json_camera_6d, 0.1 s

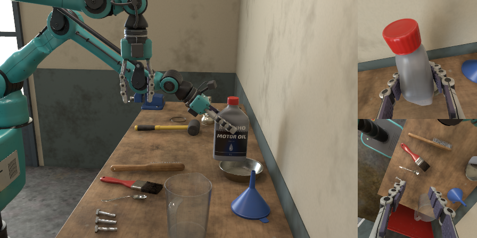R -120 -68 986, -1 95 30, 98 -4 18, 56. L 179 23 1188, 80 58 16, -3 31 -95, 55. Camera 561, 1 -95 -30
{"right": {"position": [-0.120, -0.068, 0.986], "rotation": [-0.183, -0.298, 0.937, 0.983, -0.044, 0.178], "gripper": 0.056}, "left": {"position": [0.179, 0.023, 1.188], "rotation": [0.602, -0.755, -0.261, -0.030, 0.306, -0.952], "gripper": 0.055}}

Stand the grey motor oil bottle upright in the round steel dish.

{"right": {"position": [-0.121, -0.068, 0.986], "rotation": [-0.183, -0.297, 0.937, 0.983, -0.043, 0.178], "gripper": 0.056}, "left": {"position": [0.212, 0.030, 1.171], "rotation": [0.594, -0.761, -0.262, -0.032, 0.303, -0.952], "gripper": 0.048}}
